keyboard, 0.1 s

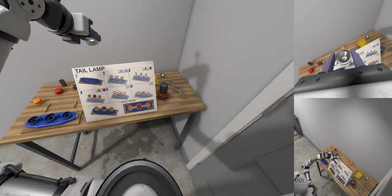R -214 126 447, 9 55 83, 99 1 -12, 49. Base. Camera 540, 0 71 70, 100 0 0

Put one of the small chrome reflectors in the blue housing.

> a20 f1 s6 q4 x6
